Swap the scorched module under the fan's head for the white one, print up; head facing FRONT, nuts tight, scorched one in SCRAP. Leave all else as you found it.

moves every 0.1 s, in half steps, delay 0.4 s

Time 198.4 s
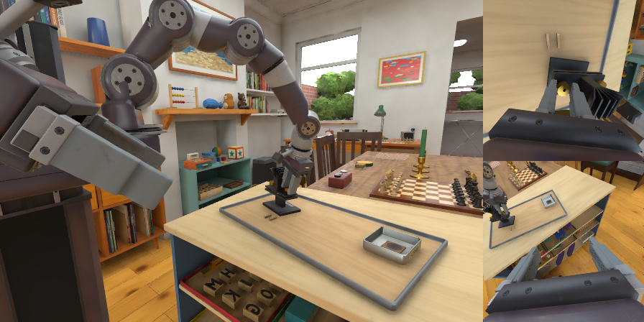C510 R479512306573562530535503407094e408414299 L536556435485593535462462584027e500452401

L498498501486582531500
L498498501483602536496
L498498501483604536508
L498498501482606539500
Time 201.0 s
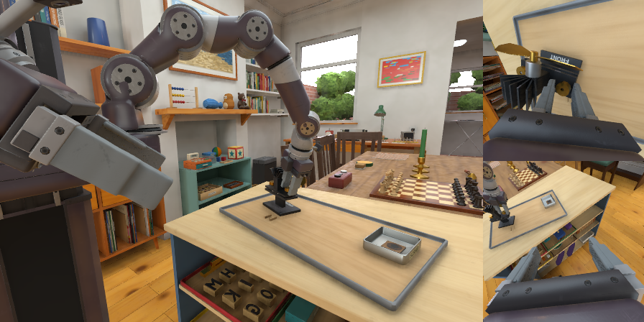C510 R479512306573562530535503407094e408414299 L536557435485593535538538416033e506448402

L498498499517404464500
L498496499517402464500
L498498499517400464500
L496498499517400464500
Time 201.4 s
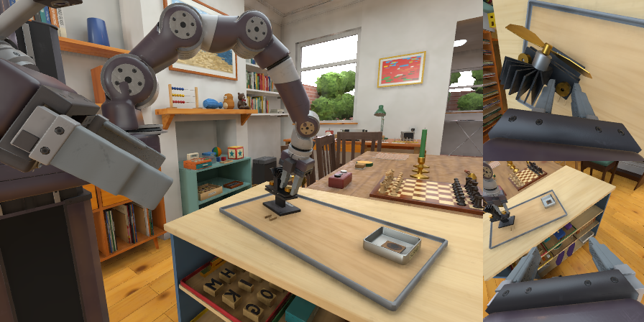C510 R479512306573562530535503407094e408414299 L536557435485593534571534439033e505448402

L498498501517402464500
L498498501516402462500
L498498499516400462500
L498496499517402464500
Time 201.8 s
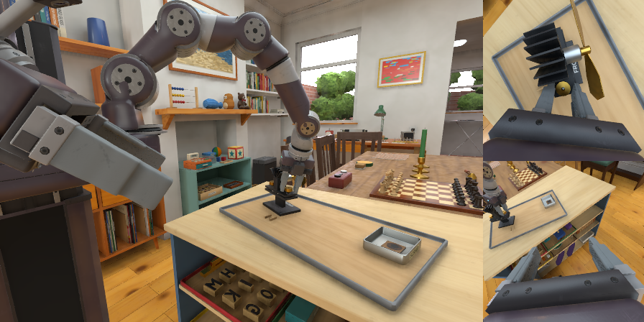C510 R479512306573562530535503407094e408414299 L536557435485593534599514507033e504449402

L498496501517402464500
L498498501517402464500
L496500499515402464500
L498498499515402464500
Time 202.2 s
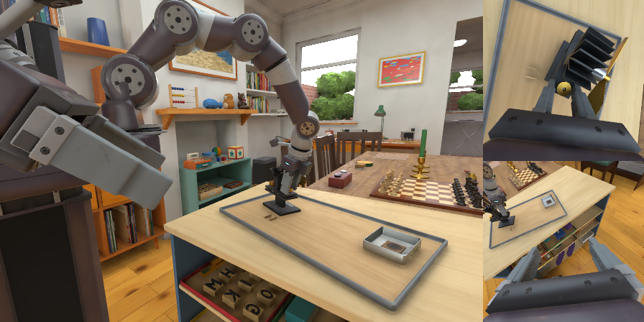C510 R479512306573562530535503407094e408414299 L536556435485593534569485571033e503449402

Re502500499 L498498501515408466500e489512497
L498498501510444478500
L498496499504480493500
hold
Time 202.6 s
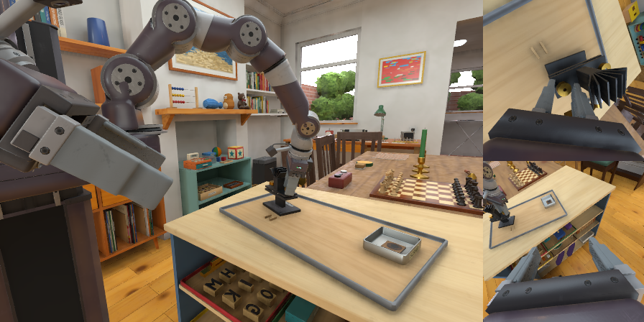C510 R479512306573562530535503407094e408414299 L536557435485593534498465594033e502451401

L498498501500500500497
L498500501500500500496
hold
L498498499500500500497
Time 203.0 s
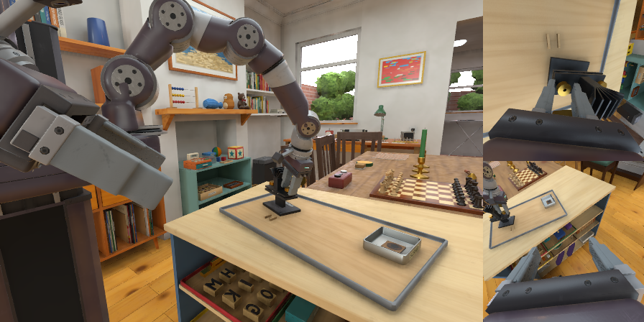C510 R479512306573562530535503407094e408413299 L536556435485593535462462584033e500452401

hold
L498496499499500498497
hold
hold
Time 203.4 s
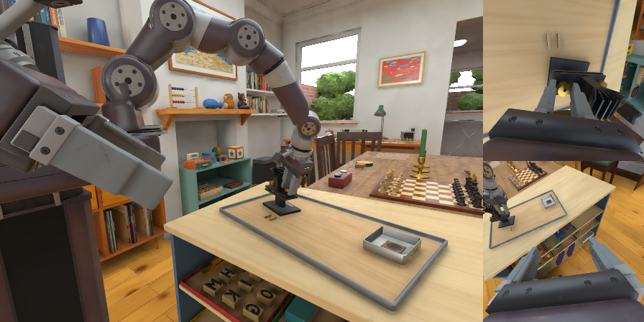C510 R479512306573562530535503407094e408413299 L536557435484593535462462584027e501452401

L498496499499508502496
L498496499492544517508
L498498499486582531500
L496498501483600536500
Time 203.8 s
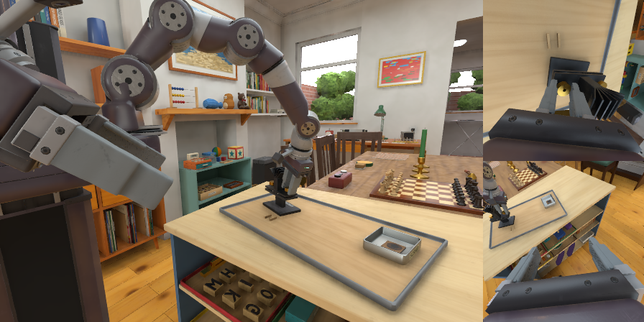C510 R479512306573562530535503407094e408413299 L536557435485593534462463584026e500452401

L496498501482604539500
L496498501482604539500
L498498501482604539500
L498496501484604538500
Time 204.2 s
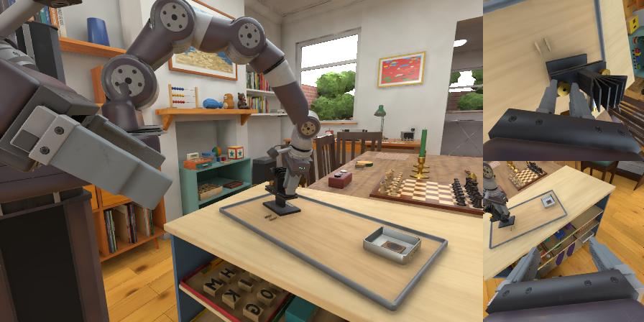C510 R479512306573562530535503407094e408413299 L536557435485593535504466594027e501452401

L498496501484606538500
L498498499484604538500
L498498499482604539508
L498498499482604539508
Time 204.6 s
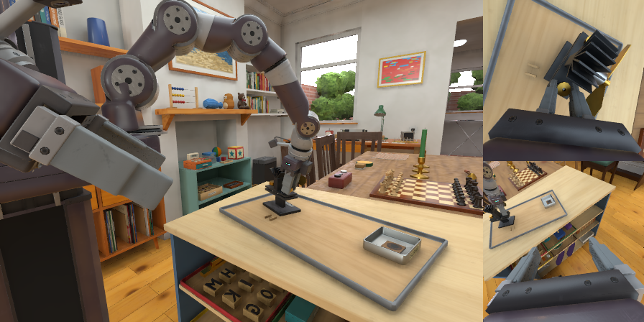C510 R479512306573562530535503407094e408413299 L536557435485593534576489564026e503450402

L496498501482604539508
L496498501482606539500
L496498501483600536508
L496498501488580529500
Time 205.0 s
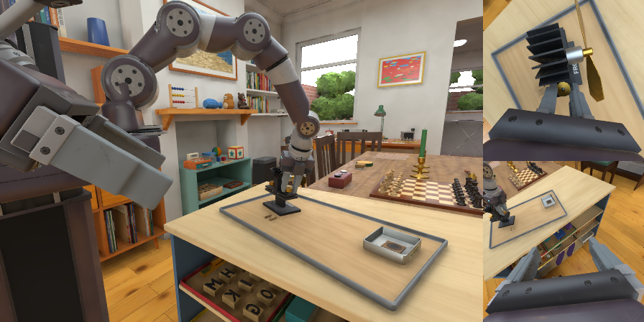C510 R479512306573562530535503407094e408413299 L536557435485593534598519493026e504449402

L496498501492556521500
L496498499495532512500
L498498501498518507510
L498498501499508502507
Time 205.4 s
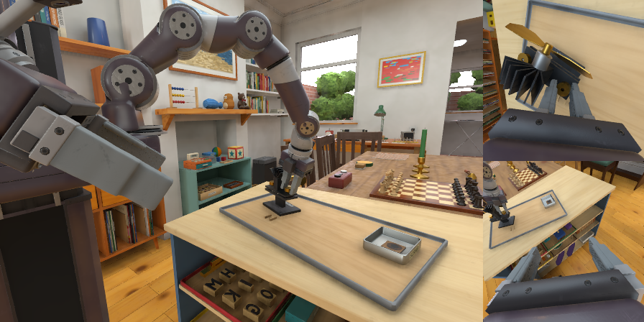C510 R479512306573562530535503407094e408413299 L536557435485593534559536428027e505448402

hold
hold
hold
hold
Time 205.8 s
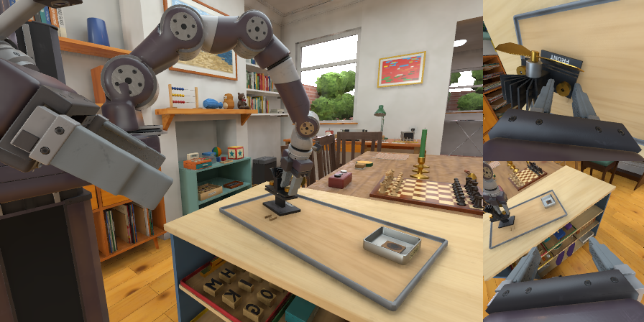C510 R479512306573562530535503407094e408413299 L536557435485593535538538416035e506448402

L498496499506460486500
L498498499514418471500
L498498499517402464500
L498498499517402464500
L498496501517402464500
L498498499517402464500
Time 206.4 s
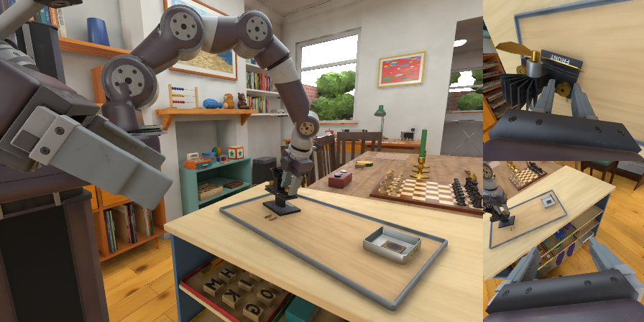C510 R479512306573562530535503407094e408413299 L536557435485593534548537421033e505448402

L498498499517402464500
L498498501517402464500
L498498501517400464500
L498498499517402464500
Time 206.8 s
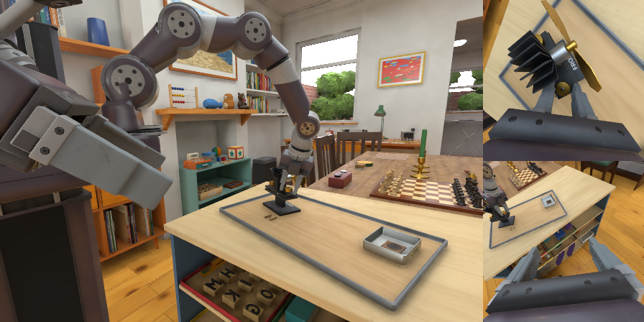C510 R479512306573562530535503407094e408413299 L536556435485593534595523480033e505448402

L498496499516402462500
L498496499517402464500
L498498501517402464500
L498498501517400464500
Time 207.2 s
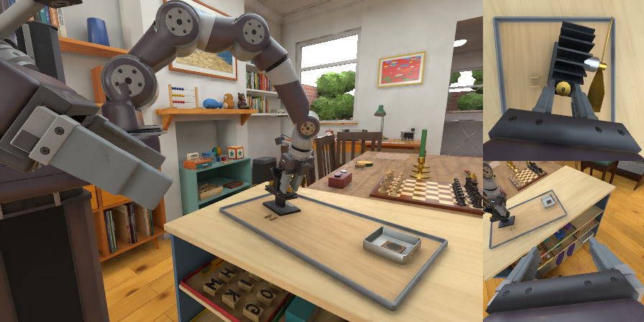C510 R479512306573562530535503407094e408413299 L536557435485593534586496550033e504450402

L498498501517402464500
L498498499517402464500
L498498499516402462500
L498498501516402462500
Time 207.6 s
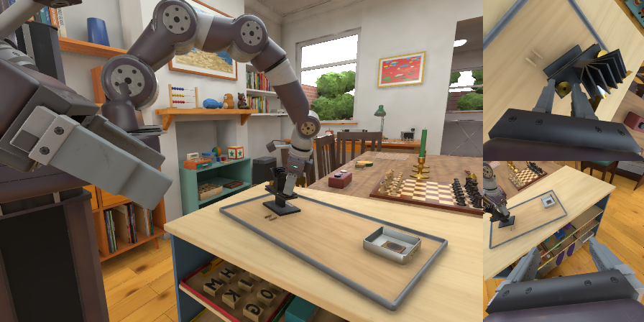C510 R479512306573562530535503407094e408413299 L536557435485593535527470592033e502450401

L496498501517402464500
L498498501517400464500
L498498499517402464500
L498498499517404464500
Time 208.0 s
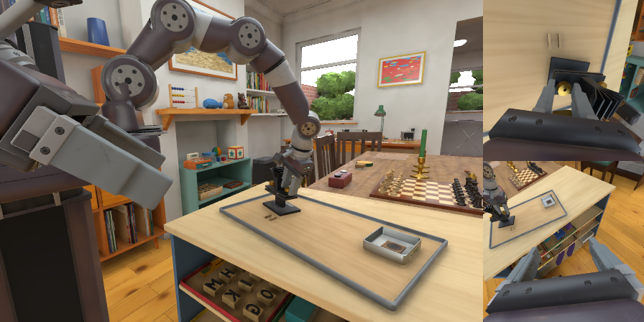C510 R479512306573562530535503407094e408413299 L537557435485593535452463579033e501452401

L498496499516402462500
L498496501515408464500
L496498501508442479500
hold
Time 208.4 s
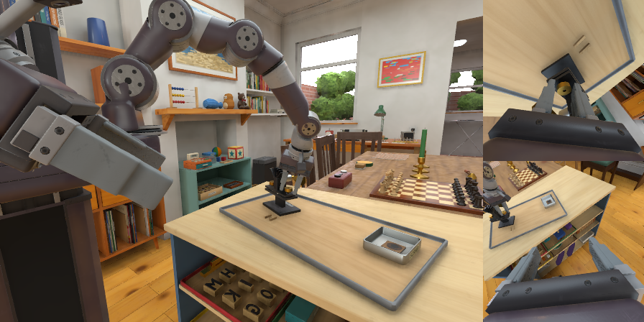C510 R479512306573562530535503407094e408413299 L536557435484593535405477520033e500453400

L498498499
L498498499500500500497
hold
L498498501500500500497
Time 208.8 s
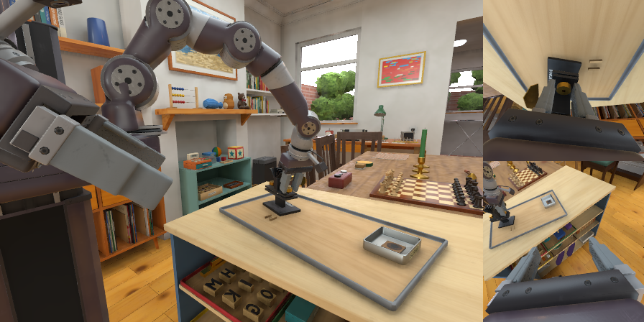C510 R479512306573562530535503407094e408413299 L536556435485593534408500460033e498454400

hold
L498498499500502500497
hold
L498498499500500500497
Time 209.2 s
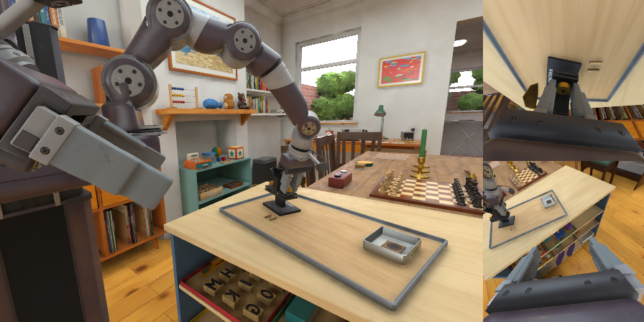C510 R479512306573562530535503407094e408413299 L536557435485593534409500459030e498454400

hold
L498498499499506502500
L498498499494542514496
L498498501488580529508
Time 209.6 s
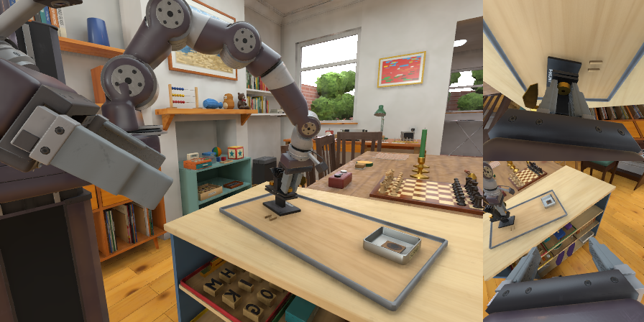C510 R479512306573562530535503407094e408413299 L536557435485593534409500459025e498454400

L498498501484598538500
L498496501482602539508
L498496501482602539508
L498496501484602538500
L498498501484604538508
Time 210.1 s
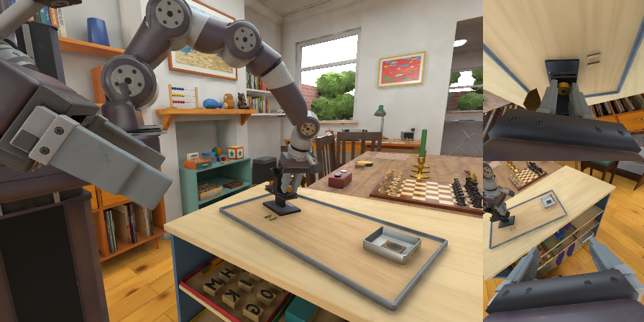C510 R479512306573562530535503407094e408413299 L536557435486593535401489488026e499453400

L498498501484602538500
L496498501484604538500
L498498501484604538500
L496498499482602539500
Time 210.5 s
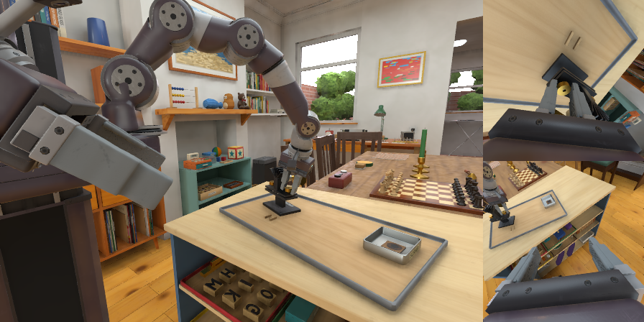C510 R479512306573562530535503407094e408413299 L536557435485593534427466560027e501452401

L496498499482602539500
L496498499483602536500
L498498499484602538500
L498498499484602538500
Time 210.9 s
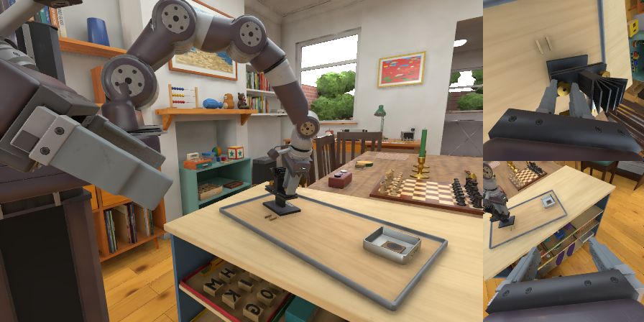C510 R479512306573562530535503407094e408413299 L536557435485593535499465594027e502451401

L498498501482602539500
L496498501482602537500
L498496501483602536500
L498496501484604538500
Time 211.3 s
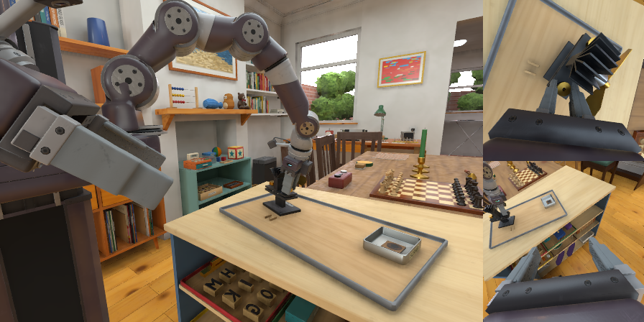C510 R479512306573562530535503407094e408413299 L536557435485593535571486569026e504449402

L498498499484602538500
L498498499484602538500
L496498499483598536500
L496498499486580529500
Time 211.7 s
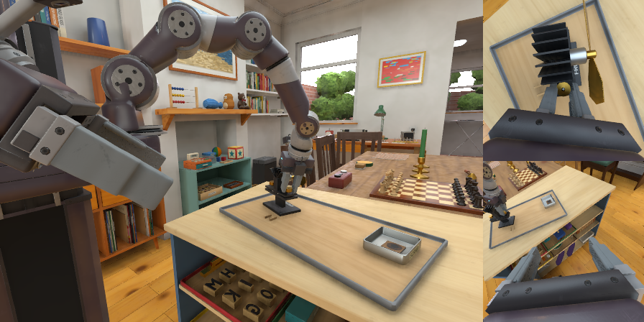C510 R479512306573562530535503407094e408413299 L536557435485593534599516500026e505448402

L496498501491556519500
L498498501495532512500
L498498501496516507510
L498498501499508502507
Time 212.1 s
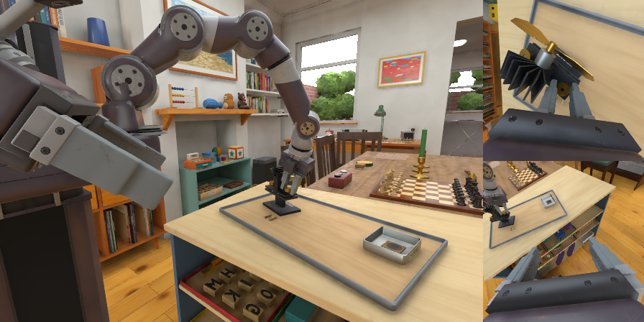C510 R479512306573562530535503407094e408413299 L536557435485593534565536433027e506447402

hold
hold
hold
hold
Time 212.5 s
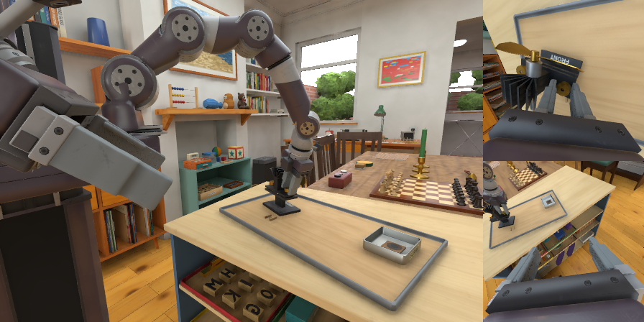C510 R479512306573562530535503407094e408413299 L536557435484593534539538416037e506447403

L498498499506458486500
L498498499512418469500
L498496499517402464500
L498496501517404464500
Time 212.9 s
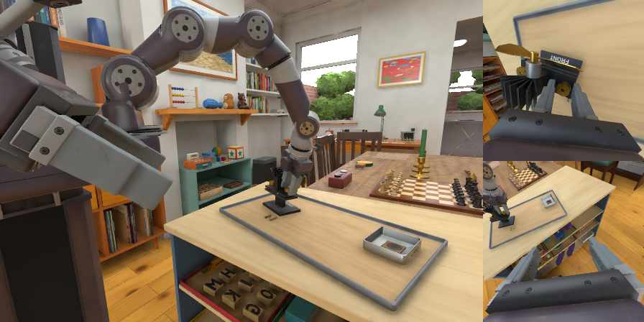C510 R479512306573562530535503407094e408413299 L536557435485593535538538415033e506447402

L498498501517402464500
L498498499517402464500
L498498499517400464500
L498498501517402464500
